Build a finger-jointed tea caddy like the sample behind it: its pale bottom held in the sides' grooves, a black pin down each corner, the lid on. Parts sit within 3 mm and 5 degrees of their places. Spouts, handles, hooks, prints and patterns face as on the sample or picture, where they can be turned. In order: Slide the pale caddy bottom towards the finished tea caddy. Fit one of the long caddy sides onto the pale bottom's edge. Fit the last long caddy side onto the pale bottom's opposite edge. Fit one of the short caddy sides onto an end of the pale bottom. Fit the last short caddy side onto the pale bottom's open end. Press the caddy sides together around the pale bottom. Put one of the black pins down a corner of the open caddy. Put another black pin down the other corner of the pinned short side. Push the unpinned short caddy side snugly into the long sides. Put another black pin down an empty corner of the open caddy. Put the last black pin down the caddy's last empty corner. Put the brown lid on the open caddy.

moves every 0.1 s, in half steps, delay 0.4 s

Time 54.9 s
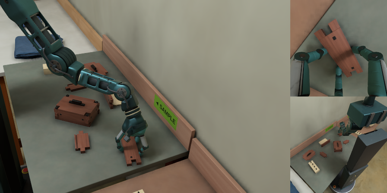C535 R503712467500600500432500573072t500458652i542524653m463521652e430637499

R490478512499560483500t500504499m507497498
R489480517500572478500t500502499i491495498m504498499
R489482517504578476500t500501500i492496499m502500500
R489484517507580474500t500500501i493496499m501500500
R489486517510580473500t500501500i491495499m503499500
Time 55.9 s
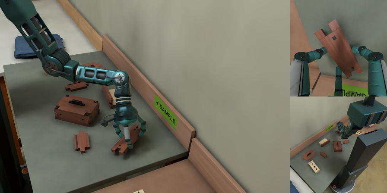C535 R500704472527596493518502598072t500457652i542524653m463521652e423643507

R492492516531576477500t500503500i489494499m505498500
R490494515533574479500t500505500i486492498m508497499
R489496517535574480500t500505499m508497498
R490496515535574482500t500503499i489494498m505497499
R490498515539572485500t500501500i492495499m503498500
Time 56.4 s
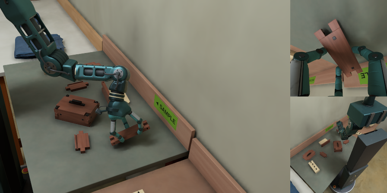C535 R497701477542590488574473562072t500457652i542524653m463521652e421643507

R490498515540572486500i493496499m501499500
R490500515541572488500t500499500i494496499m501500500
R489502517540574493500
R491502518541574496500
R492502516542572498500t500502500i491495499m503498499
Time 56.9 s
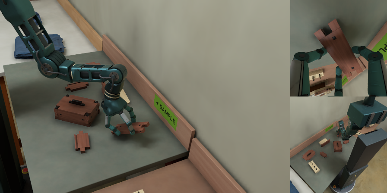C535 R495700481548586486586450492072t500457652i542524653m463521652e418645505

R492504516540574500500t500505499i489494498m506497498
R490508515539574502500i488493498m506496498
R489508517537574505500i489494498m505497499
R489508517535576508500t500502500i491495499m503498500
R492510516534578510500t500501500i492495499m502499500
